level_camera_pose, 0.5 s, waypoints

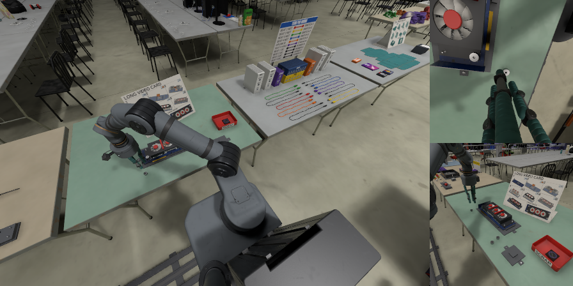R -411 705 379, 1 100 0, 98 -1 -18, 28. Base. Camera 800, 0 80 59, 100 0 0
R397676345501600500598499482028 B500500500

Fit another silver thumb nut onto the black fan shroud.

R398683339501600500582500557028
